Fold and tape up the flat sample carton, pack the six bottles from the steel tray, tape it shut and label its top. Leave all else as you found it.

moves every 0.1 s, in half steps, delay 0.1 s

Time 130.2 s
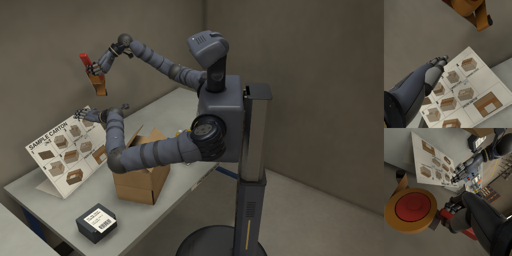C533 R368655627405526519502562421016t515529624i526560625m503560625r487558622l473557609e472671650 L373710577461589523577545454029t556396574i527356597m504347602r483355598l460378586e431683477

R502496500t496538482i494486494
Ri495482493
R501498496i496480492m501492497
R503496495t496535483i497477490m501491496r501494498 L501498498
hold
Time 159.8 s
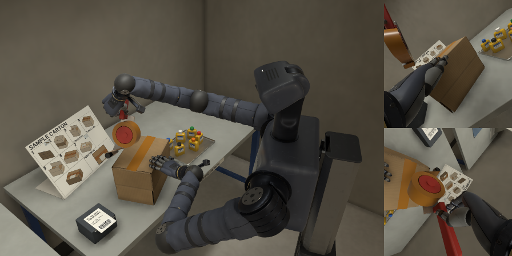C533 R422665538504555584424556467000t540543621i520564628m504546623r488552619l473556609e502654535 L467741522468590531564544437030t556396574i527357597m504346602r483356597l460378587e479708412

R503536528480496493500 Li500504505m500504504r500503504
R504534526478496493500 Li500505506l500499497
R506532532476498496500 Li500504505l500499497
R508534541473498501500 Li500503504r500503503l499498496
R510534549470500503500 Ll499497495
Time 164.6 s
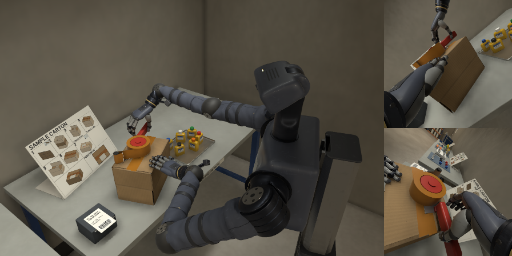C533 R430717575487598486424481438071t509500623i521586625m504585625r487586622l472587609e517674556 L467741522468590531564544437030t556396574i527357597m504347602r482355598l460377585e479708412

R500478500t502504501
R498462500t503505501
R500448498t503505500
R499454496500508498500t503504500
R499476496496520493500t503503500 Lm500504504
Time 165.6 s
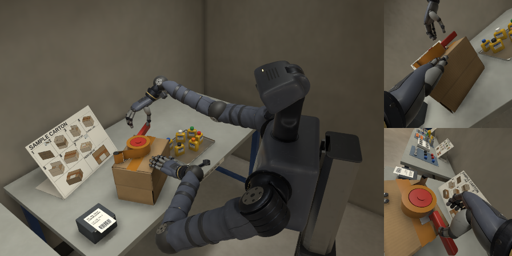C533 R431705574491598484408486464062t515508624i521585625m504585625r487586622l472587610e524681561 L467741522468589531564545437029t556396574i527357597m504347602r482356599l460377585e479708412

R499500494495534489500 Li500502503r500500497
R500500494493534489500 Lr500501499
R500498494493536489500 Lr500498496
R501500496495536489500t500501500 Li500502503r500500501
R499498494495536489500 Li500503503r500499500
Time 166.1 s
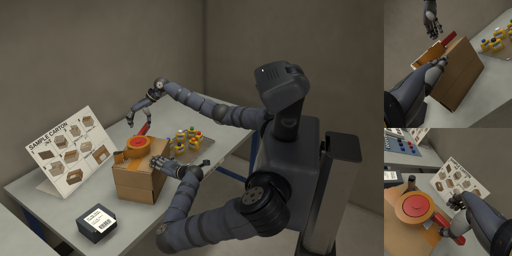C533 R431704572496598481400495496061t515508624i521585625m504585625r487585622l472587609e528685562 L467741522468590531564544437030t556396574i527356596m504346601r483355594l460377585e479708412

R499498496496528491500 Lr500499501
R500500498 Li500504504r500501503
Li500502502m500505506
hold
Lr500501501
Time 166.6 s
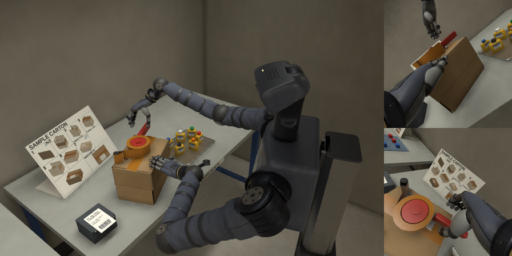C533 R431704571497598480401500512061t515509624i521585625m504585625r487585622l472587609e528686562 L467741522468590531564545437030t556396574i527357598m504347602r483355597l460377585e479708412

L500512498
Li500502501
R498502500 Li500502501
Li500502500m501505505
R498502500 Li500501499
Li500500498r499501501
Li500502500
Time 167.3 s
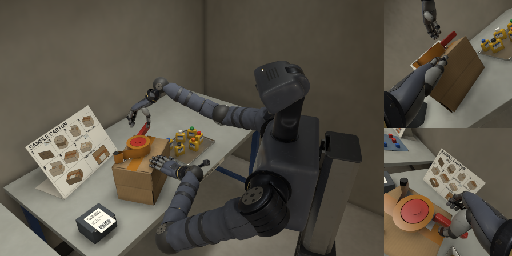C533 R431704571497598480401500512061t515509624i521585625m504585625r487585622l472587609e528686562 L467741522468590531564544437030t556396574i527356595m504346601r483354596l460377585e479708412

R498506500 Li500499497
R496534501500504500500 Li501498497
R494564501500506500500 Li500501502r500502503
R494568501 Li500499501m500506507
R496554501 Li500500502
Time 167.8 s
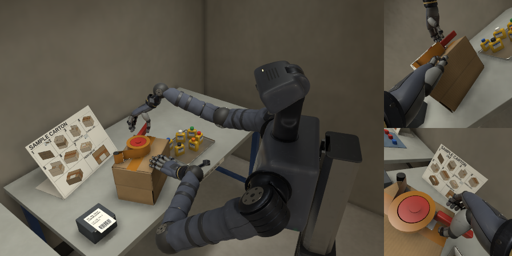C533 R430713571497598480401500514061t515509624i521585625m504585625r487585622l472587609e529689561 L467742521468590531564544437031t556396574i527356594m504346601r482354596l460377585e479708412

R498532500 Li500499500m501507508r500503503
Li500502503
hold
R500500500t500505500i500495500m500496500r500496500l500497500
Rt500506500i500494500m500495500l500496500
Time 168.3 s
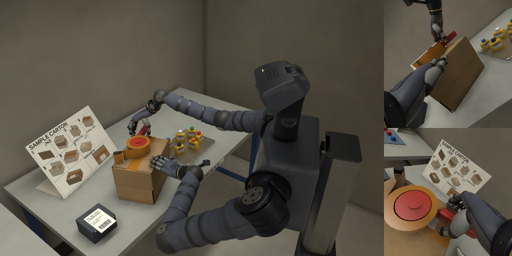C533 R430718571497598480401500514061t515509624i521585625m504585625r487585622l472587610e530692560 L467741521468590531564544437031t556396574i527356596m504346601r482355597l460377585e479708412

Rm500495500r500495500
Rt500504500i500495500m500495500r500495500l500497500 Lr499503503
Rt500504500i500495500m500495500r500495500l500496500 Li500502502
Ri500495500m500495500r500495500
Rt500504500i500496500m500495500r500494500l500497500 Li499502502
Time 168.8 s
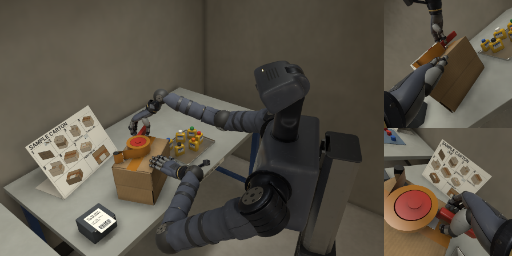C533 R430718571497598480401500514045t515517624i521576625m504576625r487577622l473581610e530692560 L467741522468590531564544437030t556396574i527356596m504346602r482355597l460377585e479708412

Ri500496500m500495500r500494499l500497500 Li499502503
Rt500503500i500496500m500495500r500494499l500497500 Lr500503504
Rt500503500i500496500m500495500r500494500l500497500
Rt500503500i500496500m500495500l500497500 Lm501507506
Rt500504500i500496500m500495500r500496500l500496500 Li500502502
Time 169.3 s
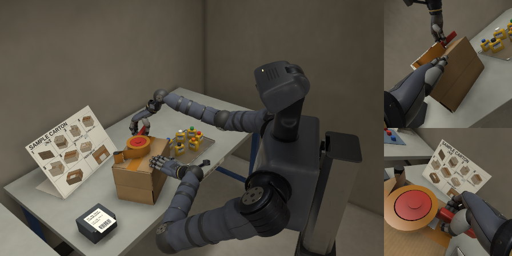C533 R430718571497598480401500514033t515521624i521570625m504569625r487568622l473576610e530692560 L467741522468590531564544437030t556396574i527356597m504346602r482355597l460377585e479708412

Ri500496500m500495500r500495500 Lm501507506r500503503
Rt500504500i500496500m500495500r500494500l500496500 Lm501508507
Rt500504500i500496500m500495500r500495500l500496500 Lm501508508
Rt500504500i500496500m500495500r500495500l500496500
Rt500504500i500496500m500500499r500495500l500495500 Lm500507507
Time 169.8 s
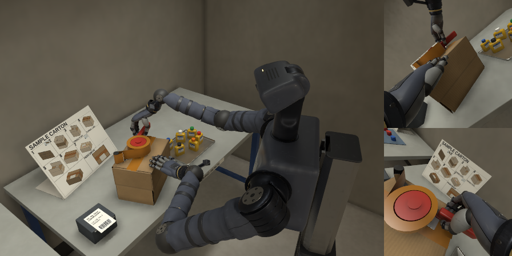C533 R430718571497598480401500514022t515526624i521564625m504562626r487561622l473571610e530692560 L467741522468590531564544437029t556396574i527356597m505347602r482355598l460377585e479708412

Rt500504500i500495500m500501499r500495500l500495500 Li500502502m500507508
Rt500507499i500497499m500497499r500497500l500489500
Rt502521493i500490496m500492498r500496498
Rt503534485i500483493m501489496r501494497 Lm501506507
Rt504537483i499481492m501489495r501493497
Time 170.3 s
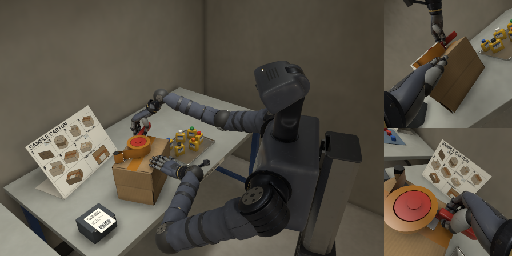C533 R430718571497598480401500514017t516529624i521561625m504560625r487558622l473559610e530692560 L467741522468589531564545437029t556396574i527357597m504347602r482355598l460377585e479708412

Rt504537483i499480492m501488495r501494498l500498500
Lr500502502
Lm500506506
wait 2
R496476491514502497500 Li499502503
R493450481527502493500
R492434475535500491500 Lm501506506
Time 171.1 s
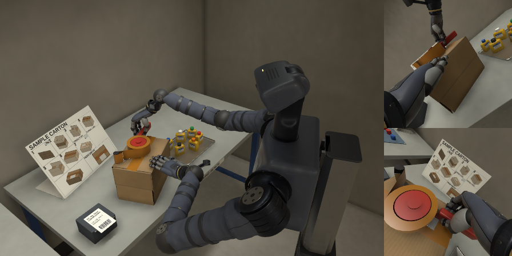C533 R430717571498599483401500514016t516530624i521561625m504560625r487558622l473557610e530692560 L467741522468590531564545437030t556396574i527356596m504347602r482355597l460377585e479708412

R493434471535500491500 Li500502502
R490436468535500491500 Li500501501
R489438464536500489500
R488440460536502489500 Li500502503
R489444457537502491500
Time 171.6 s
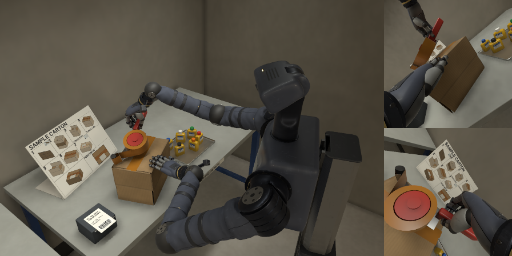C533 R428700564506599516401503515016t517529624i521561625m504559625r487557622l473556610e523683558 L467741522468590531564544437030t556396574i527356596m504347602r482355597l460377585e479708412

R488448453537500491500e461456475 Li500502502
R488448452537500491500
R488444452535500491500 Lr500502503
R488440453531500490500t500537483 L500510498i500502503
R491422465523500492500 L500506498i500501501e495490503
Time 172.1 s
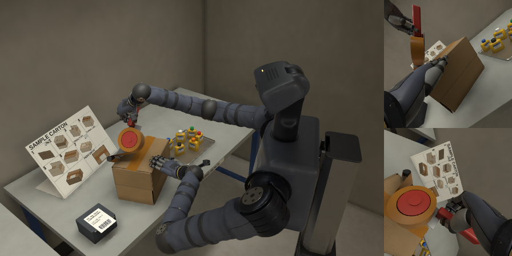C533 R426686553513586549402506517015t519530624i521562625m504558624r488554621l473556610e512673551 L467741522468589531564545437029t556396574i527357597m504347602r482355597l460377585e479708412

R496410476517498496500 L500502498
R505422495516492496500 L500498498i500501500m501505506
R512448507516484496500t497537482i499479491 L502496500r500502503
R514470513514474499500 L502494500i500501500m500504505
R511484512514468499500 L500494500i500499499r500503503
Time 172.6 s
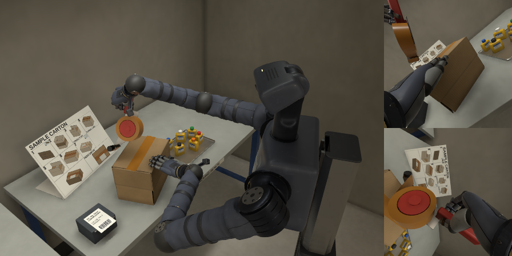C533 R426667549514575565401507513015t519530624i522562625m504558624r488555621l473556610e508661546 L467740521469590530564543437028t556396574i527358598m505348604r483356599l460377585e478706412

R513490511514466499500 L500494500m500504504
R513490509516466498500 L498494500r500499498
R513490511516466498500 L497494503
R514490513514466499500 L495496503m499501501r500496495
R517492516514466499500 L495496503m499500500r500496495
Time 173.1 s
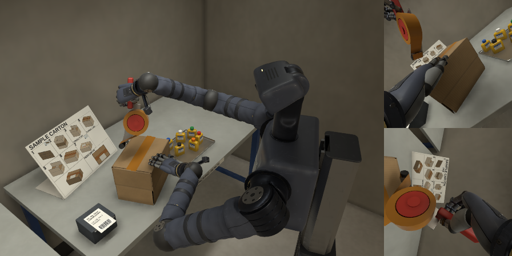C533 R428663553492564577402509483015t519530624i523561625m504558625r488556621l473556610e516664556 L467738522470591530565542437027t556396574i527357597m505352608r483360604l460377585e478705413

R517492518514466497500t497537482i497479491 L493498506m499499499
R517492518516466496500 L491498506m500496495
R517492518516466498500 L491498504m500495494
R518494520514466499500 L493498504
R518492520514466499500 L495498503
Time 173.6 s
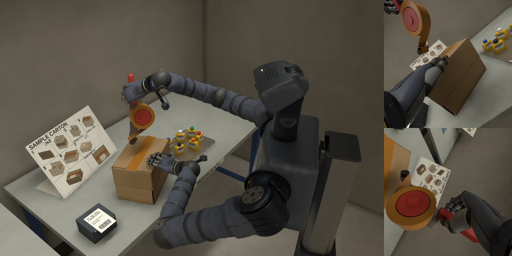C533 R431661558468553579412515455015t518530624i522562625m504558625r488556621l473556610e527667566 L465738523470591529565542437029t556396574i527357597m504349604r483359603l460377585e477705414

R518492520516466498500t496536483 L493500504
R518494520516466498500e549492531 L493500504
R518494520516466498500e551496528 L495500503
R518492522516466498500e543498522 L499502502
R516492523516466496500e540498519 L499502502
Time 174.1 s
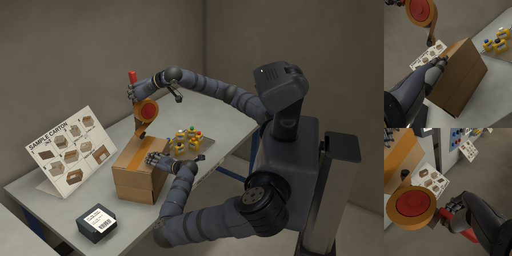C533 R434660563445542572431525432015t518530624i522562625m504559625r488556621l473556610e540667575 L463738524470591529565542437030t556396574i527357597m504347602r483359603l460377585e477704414

R516494523516466496500e542496518 L500504500
R514494521516464498500 L500504500
R514496521516466498500 L500506498
R514496523516466498500t495536483 L500504498r499497496
R514498523516466498500 L500506498r499497496
